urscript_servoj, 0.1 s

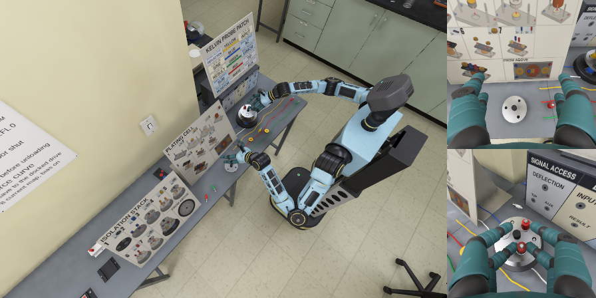R joints 64 15 -67 83 46 -54 112, 617 78 983, 56 51 -66, 67 -74 0, 26, tips 19 -21 131, 19 21 131, -19 14 129, -19 -13 129. L joints -20 44 30 132 -134 68 -78, 479 401 1008, 79 0 -62, 0 -100 0, 112, tips 19 66 131, 19 -66 131, -19 -66 131, -19 66 131. Torso joints 709. Base. Camera 147 805 2067, 32 -32 -89, -72 -69 -1
servoj([1.1100, 0.2663, -1.1748, 1.4444, 0.8015, -0.9403, 1.9525]) # right
rq_move(195) # right
set_thumb([0.019, -0.021, 0.131]) # right
set_index([0.019, 0.021, 0.131]) # right
set_middle([-0.019, 0.014, 0.129]) # right
set_ring([-0.019, -0.013, 0.129]) # right
servoj([-0.3404, 0.7613, 0.5263, 2.2999, -2.3407, 1.1824, -1.3675]) # left
rq_move(0) # left
set_thumb([0.019, 0.066, 0.131]) # left
set_index([0.019, -0.066, 0.131]) # left
set_middle([-0.019, -0.066, 0.131]) # left
set_ring([-0.019, 0.066, 0.131]) # left
set_torso([0.709])
set_base([0.000, 0.000, 0.0000])

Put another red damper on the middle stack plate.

servoj([1.1052, 0.2671, -1.1763, 1.4431, 0.7977, -0.9353, 1.9521]) # right
set_middle([-0.019, 0.000, 0.124]) # right
set_ring([-0.019, 0.000, 0.123]) # right
set_base([0.000, 0.000, -0.0001])
